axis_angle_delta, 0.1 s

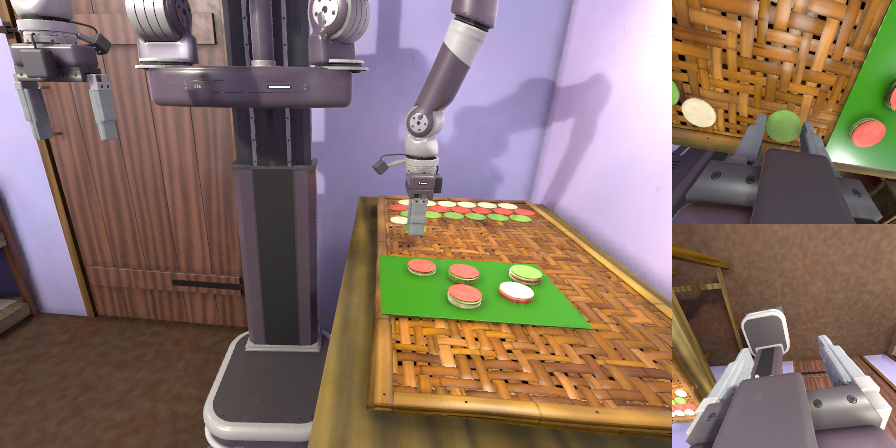R 347 -224 302, 0 0 -100, 0 -100 0, 94. L 169 366 82, 1 0 -100, 100 -7 1, 50. Base. Camera 924 198 377, -93 -1 -37, -2 100 1

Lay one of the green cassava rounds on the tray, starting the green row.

right position: 0.0 0.0 0.0; rotation: 0.11 -0.99 -0.09 0.1
left position: -2.9 -1.8 -1.5; rotation: -0.15 0.99 0.07 0.4; gripper: 5.0
base: 0.0 0.0 0.0
